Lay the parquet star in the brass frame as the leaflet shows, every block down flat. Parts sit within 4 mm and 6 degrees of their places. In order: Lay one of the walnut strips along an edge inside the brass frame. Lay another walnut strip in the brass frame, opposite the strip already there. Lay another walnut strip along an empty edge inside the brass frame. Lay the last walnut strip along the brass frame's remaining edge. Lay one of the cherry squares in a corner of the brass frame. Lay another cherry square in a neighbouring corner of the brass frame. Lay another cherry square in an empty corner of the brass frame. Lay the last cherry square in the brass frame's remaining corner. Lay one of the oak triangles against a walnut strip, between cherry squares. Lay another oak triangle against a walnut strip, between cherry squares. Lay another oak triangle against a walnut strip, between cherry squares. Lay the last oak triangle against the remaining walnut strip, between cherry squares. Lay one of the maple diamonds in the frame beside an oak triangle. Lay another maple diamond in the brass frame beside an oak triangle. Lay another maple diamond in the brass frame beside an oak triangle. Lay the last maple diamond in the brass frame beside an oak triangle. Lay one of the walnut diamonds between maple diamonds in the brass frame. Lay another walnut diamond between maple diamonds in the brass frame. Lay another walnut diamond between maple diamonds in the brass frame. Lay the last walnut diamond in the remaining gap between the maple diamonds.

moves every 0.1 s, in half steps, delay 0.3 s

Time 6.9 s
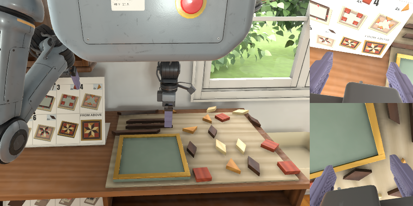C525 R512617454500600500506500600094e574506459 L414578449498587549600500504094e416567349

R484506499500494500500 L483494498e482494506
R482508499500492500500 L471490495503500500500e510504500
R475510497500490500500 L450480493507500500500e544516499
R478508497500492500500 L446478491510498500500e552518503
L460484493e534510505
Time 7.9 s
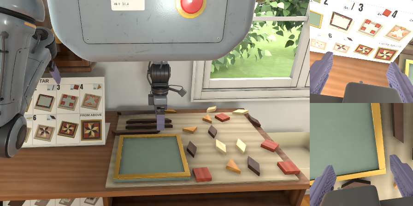C525 R504620454500600500496500600094e564509460 L398571446498583556600499504094e414568353

B503501500
B512505500
B524510500
B536514500
B546517500
B552520500
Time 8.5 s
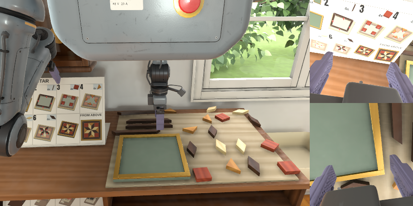C525 R503620456500600500496500600094e563509462 L397572448498583556600500505094e413568355

B556522500
B556522500
B553521500
B547519499
B539515499
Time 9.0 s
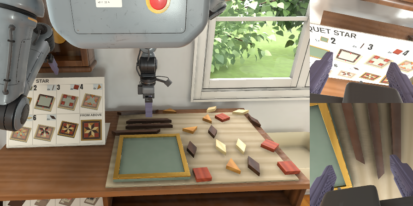C525 R490620484500600500496500600094e552509487 L385572476498583556600500505094e402568381

B528511500
B516506501
R502502493
hold
hold
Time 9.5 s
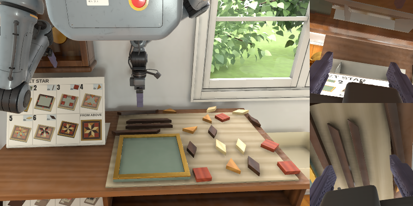C525 R481620506500600501496499600094e542509511 L375571498498583556600500505094e391568404

hold
hold
hold
hold
R499530496
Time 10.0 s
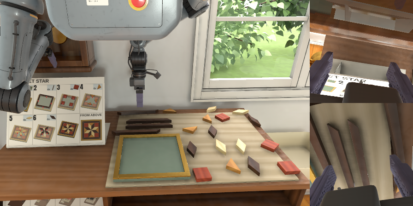C525 R481620505500600500496500600094e541509512 L375571498498583556600500505094e391568405

R496562491500500500460
R495574486500498500460
R496566491500498500460
R499544496
R499520498500500500470
R500506500
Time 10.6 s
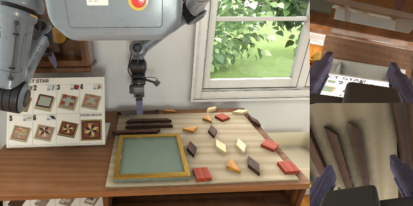C525 R480631504500600500495500600094e538516510 L375572498498583556600500505094e391568405

hold
hold
hold
R500510500501500502485e497500500
R500520500
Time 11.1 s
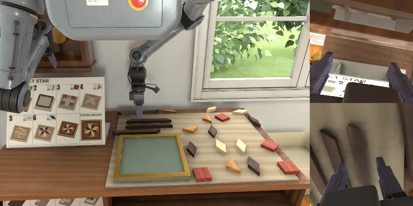C525 R480637503501600500495500600050e537520508 L375572498498583556600500505094e391568405

R500524500
R500524500498502501500
R500522500
R500522500500500500500
R500514500
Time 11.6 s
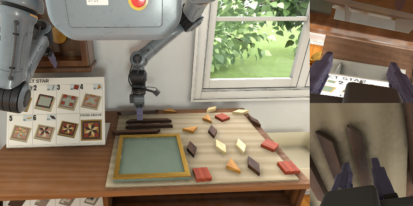C525 R480642503500600500495500600035e536522508 L375572498498583556600500505094e391568405

R500506500
R500502500
hold
R500500500500500500477
hold
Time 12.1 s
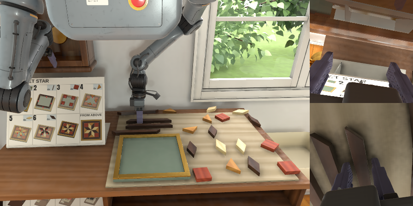C525 R480646503500600500495500600035e535525506 L375572498498583556600500505094e391568405

hold
hold
hold
hold
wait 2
R500478500
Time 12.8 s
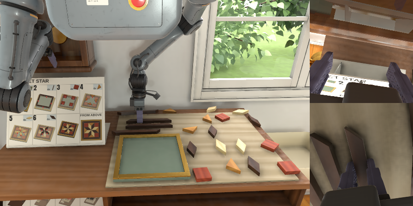C525 R480646503500600500495500600021e535525506 L375572498498583556600500505094e391568405

R500458497
R500454487
R500462470e507478510
R504472442e506488505
R504480416e504504499
R506488395e497518492
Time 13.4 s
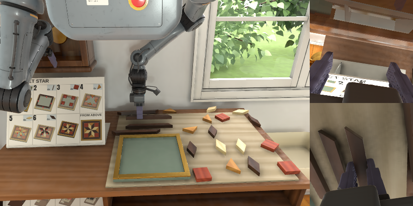C525 R480639502499600500495500600021e537521508 L375572498498583556600500505094e391568405

R506496382e489530486
R504500376e481540482
R506500375e473544478
R507500377e465548474
R505500378e459552466
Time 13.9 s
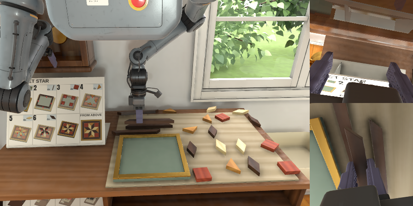C525 R481634478499600500495500600021e537523507 L375571498498583556600500505094e391568405

R505500378e453558458
R507500377e449560449
R507500377e444562439
R505500378e443562428
R505500391e449556426
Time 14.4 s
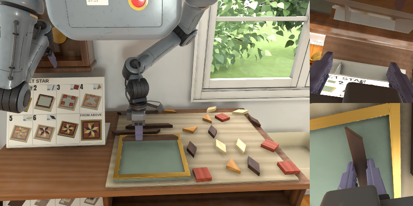C525 R483634447499600500495500600021e528537498 L375571498498583556600500505094e391568405

R506500408e458546431
R503498435e470532447
R503498460e481518464
R502504483
R502508496
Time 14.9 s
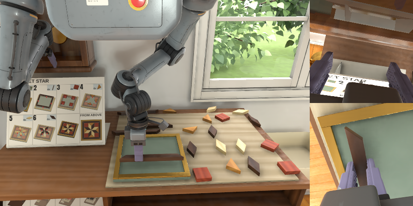C525 R485634415499600500495500600021e514553480 L375572498498583556600500505094e391568405

R500506500
hold
hold
hold
R500508503
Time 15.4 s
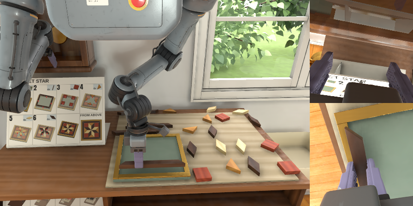C525 R485635407500600500495500600021e512556475 L375572498498583556600500505094e391568405

R500516503
R500514503
R501510502e514508495
R501512502e521512491
R500514500e521510491
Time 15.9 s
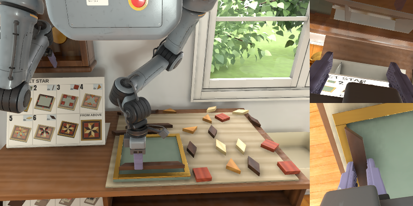C525 R485637407500600500495500600021e513556476 L375572498498583556600500505094e391568405

R500512500500500500500e521508491
R503510500e520508493
R500508500e517508492
R497506500e516508491
R497504500e517508492
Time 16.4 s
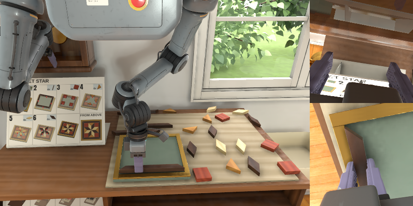C525 R485640408500600500495500600021e518558474 L375571498498583556600500505094e391568405

R502504499e518506494
Re518506491
R500500497
Re508506494
hold
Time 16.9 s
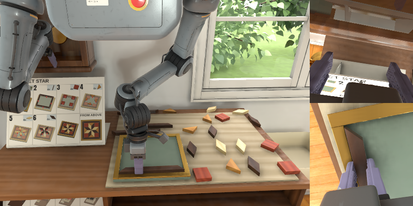C525 R485642407500600500495500600021e522560472 L375571498498583556600500505094e391568405

hold
hold
R500500500500500500510
R500500500500500500506
hold
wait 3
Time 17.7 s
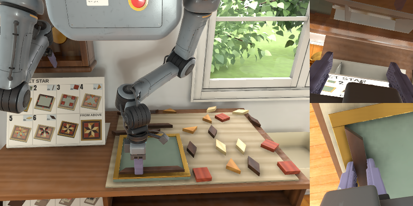C525 R485642407500600500495500600021e524561471 L375572498498583556600500505094e391568405

hold
hold
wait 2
R500492500
R500482503
R496476515
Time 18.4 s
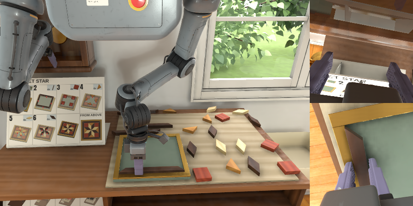C525 R485642407500600500495500600027e524561471 L375572498498583556600500505094e391568405

R493476533502500499523
R486480558e499478536
R479486581500498500500e491452567
R474492605e499442578
R471496617e516444571
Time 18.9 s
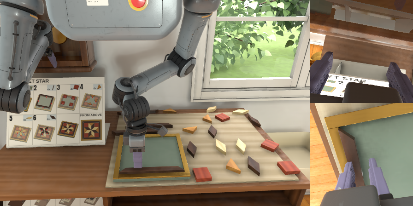C525 R484636412500600500495500600027e525561472 L375572498498583556600500505094e391568405

R471498620e525448559
R469500621
R469502624500498500500
R469502621
R471504607
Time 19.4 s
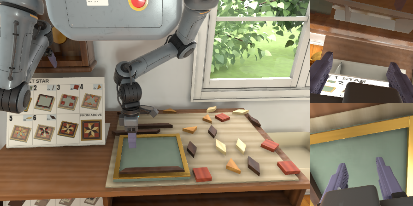C525 R476635442500600500494500600050e527547491 L375572498498583556600500505094e391568405

R475508589
R484512565
R490512540
R496510518
R499510506
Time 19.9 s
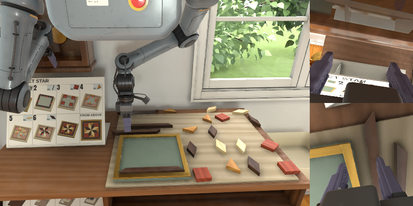C525 R468636472500600500494500600050e531538499 L375571498498583556600500505094e391568405

hold
hold
hold
hold
R494508502500500500486
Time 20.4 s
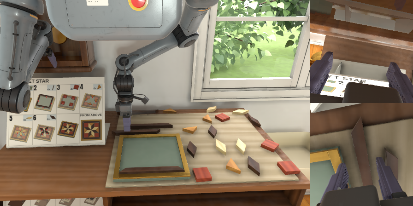C525 R468639475500600500494500600050e530537499 L375572498498583556600500505094e391568405

R488516504
R488520501
R493520500
R497520500
R500520500
R500514500
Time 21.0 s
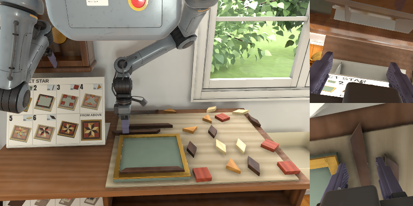C525 R466641476500600500493500600050e529539498 L375571498498583556600500505094e391568405

R500506500
hold
hold
R500500500500500500477
hold
hold
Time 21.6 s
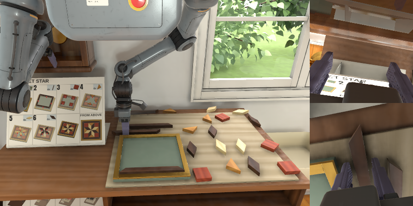C525 R465646476500600500493500600036e528540496 L375572498498583556600500505094e391568405

hold
hold
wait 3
R500474500
R504450495
R533450470
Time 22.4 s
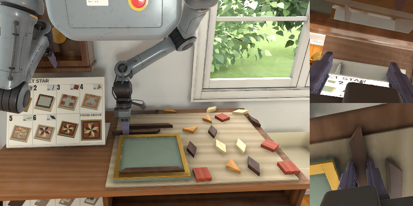C525 R465646476500600500493500600021e528540496 L375572498498583556600500505094e391568405

R563462440
R576474425499502498500
R571486428e547506492
R543498457e526504495
R513508488500500500500e508502497
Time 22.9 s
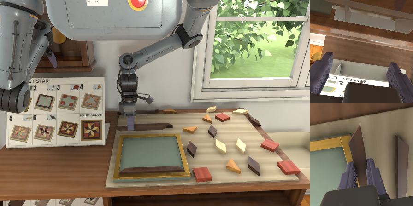C525 R474635467500600500494500600021e535538498 L375572498498583556600500505094e391568405

hold
hold
hold
R502508499
R502516499
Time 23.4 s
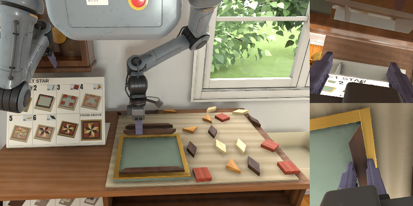C525 R482635459500600500495500600021e541539497 L375571498498583556600500505094e391568405

R502514499
R500510500
R500510500
R500514500
R500514500
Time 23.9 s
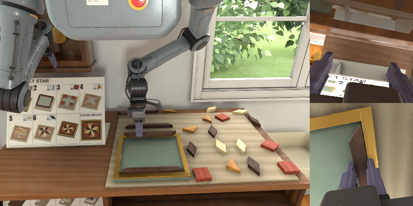C525 R482638459500600500494500600021e542540496 L375572498498583556600500505094e391568405

R498510501
R500506500
R503506500
R503506500
R500504500
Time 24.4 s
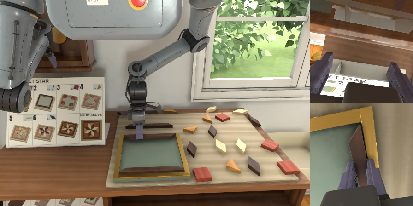C525 R482641459500600500494500600021e542542495 L375572498498583556600500505094e391568405

R500502500
R500500503
hold
hold
R500500500500500500500
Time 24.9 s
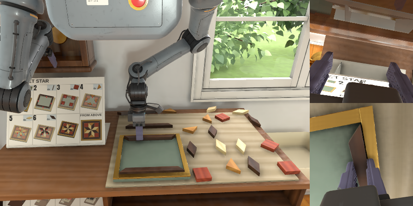C525 R482642459500600500494500600021e542542495 L375572498498583556600500505094e391568405

hold
R500500500500500500510
R500500500500500500506
hold
hold
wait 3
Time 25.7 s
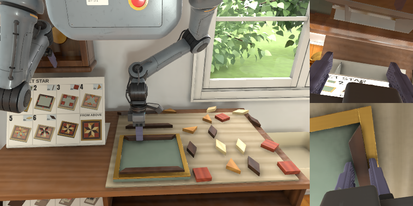C525 R482642460500600500495500600031e542542495 L375572498498583556600500505094e391568405

hold
hold
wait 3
R500492500
R500482503
R500476517
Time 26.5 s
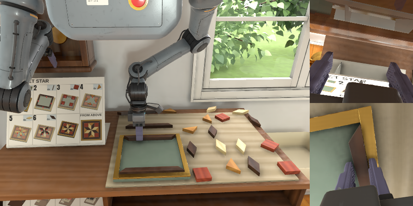C525 R482642459500600500495500600027e542542495 L375572498498583556600500505094e391568405

R499474536500500500523
R497478565
R494486592e508462527
R496496604e504464525
R495506599e502474516
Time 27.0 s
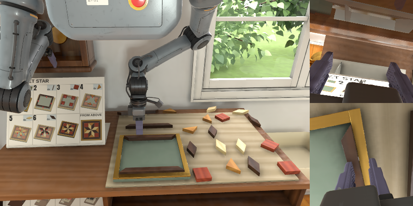C525 R482636465500600500495500600027e543539497 L375572498498583556600500505094e391568405

R496510574e499486508
R497510545e496494505
R499510521
R499510506
R500508500
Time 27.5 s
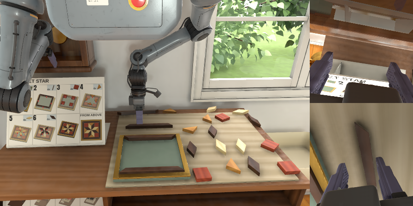C525 R481637489500600500495500600050e545531502 L375572498498583556600500505094e391568405

hold
R500500500
hold
hold
hold
R500508500500502500486
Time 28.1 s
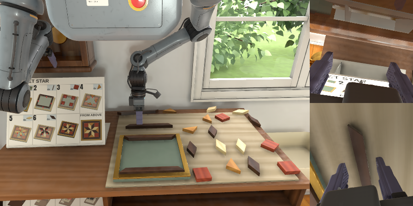C525 R481639491500600500495500600050e544532502 L375572498498583556600500505094e391568405

R500516500
R500518500
R500518500
R500520500
R500520500
R499514498
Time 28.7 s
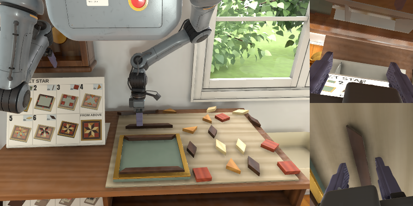C525 R481641491500600500496500600040e544533501 L375572498498583556600500505094e391568405

R500506500
R500502500
hold
R500500500500500500477
hold
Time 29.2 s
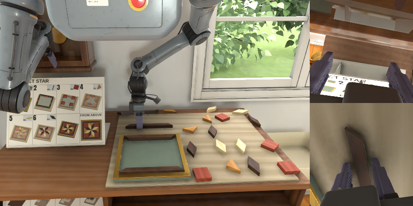C525 R481645491500600500496500600036e543535500 L375572498498583556600500505094e391568405

hold
hold
hold
hold
hold
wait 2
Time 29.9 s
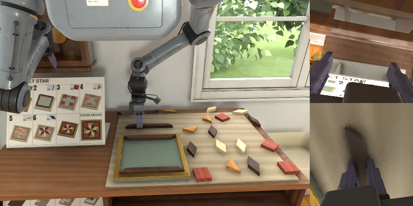C525 R481646491500600500496500600021e543535500 L375572498498583556600500505094e391568405

hold
R500478500
R502458499500498500490
R507456492502494499500
R514462479500486500500e511476512
R524470459499474498500
R535480443499462498500
R544490426500452500500
